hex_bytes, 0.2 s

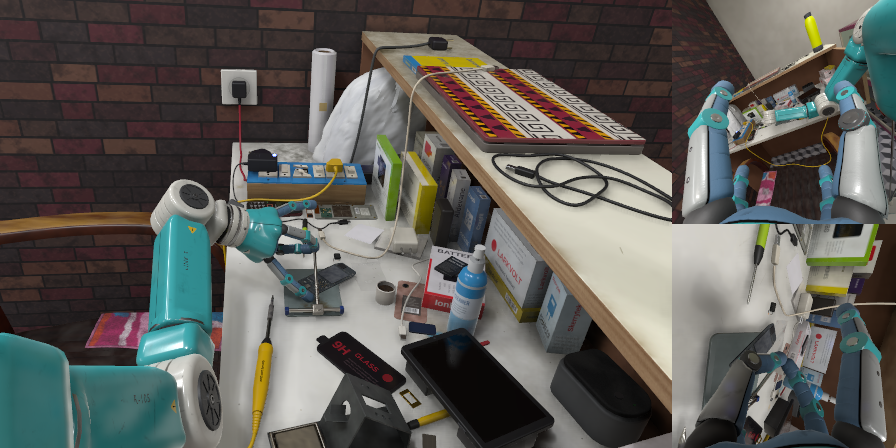R -10 467 715, 82 45 36, 58 -68 -46, 0, tips 0 -6 121, 75 0 122, 0 5 122, -81 0 119. L -567 201 390, 97 7 22, 23 -31 -92, 126, tips 0 73 123, 73 0 123, 0 -73 123, -73 0 123. Camera 528, 3 51 86, 100 -7 0

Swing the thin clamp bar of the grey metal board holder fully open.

8078247E37FA83883FFFF8007F880E80080080080080780D800800800800800800800800800000800800800800800800800800800800800800
